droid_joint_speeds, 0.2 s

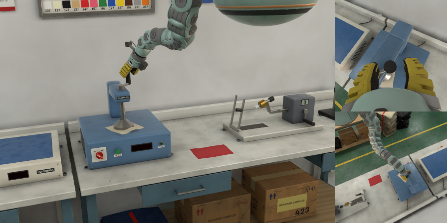R joints 3 7 26 16 -121 19 -21, 679 -239 1179, 63 -9 -77, -12 -99 1, 50. Torso joints 972. Camera -294 1224 1520, 45 -85 -29, -89 -46 -3

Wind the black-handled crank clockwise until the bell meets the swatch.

[0.01, -0.01, 0.00, 0.01, 0.01, 0.00, 0.00, 0.37, 0.000]
